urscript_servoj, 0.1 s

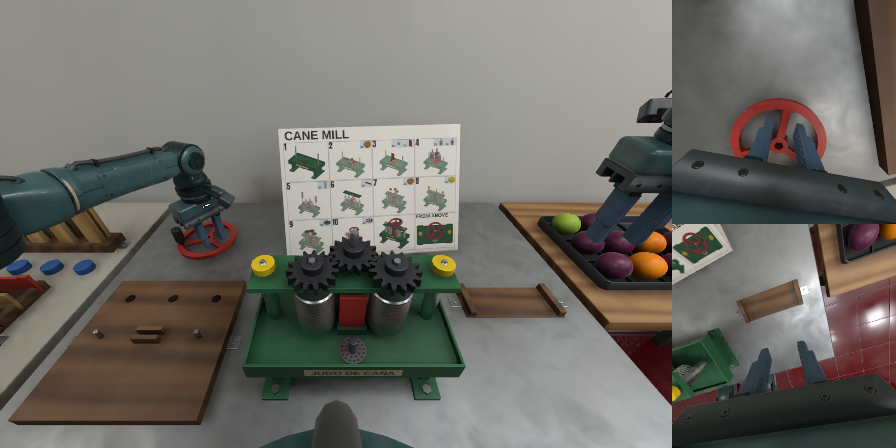R joints 110 74 -84 108 -77 112 -138, 382 -372 213, 1 0 -100, -9 -100 0, 37. L joints 90 35 -102 56 97 -81 -105, 600 302 11, 0 0 -100, -81 59 0, 28. Torso joints 292. Base. Head 0 38. Camera 116 0 433, 79 0 -61, 0 -100 0
servoj([1.9156, 1.2941, -1.4659, 1.8861, -1.3401, 1.9477, -2.4087]) # right
rq_move(169) # right
servoj([1.5788, 0.6030, -1.7765, 0.9738, 1.6940, -1.4110, -1.8408]) # left
rq_move(189) # left
set_torso([0.292])
set_base([0.000, 0.000, 0.0000])
set_head([0.0016, 0.6599])

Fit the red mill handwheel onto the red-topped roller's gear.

servoj([1.5585, 0.5971, -1.7750, 0.9669, 1.6869, -1.3932, -1.8315]) # left
set_base([0.000, 0.000, 0.0001])
set_head([0.0001, 0.6598])
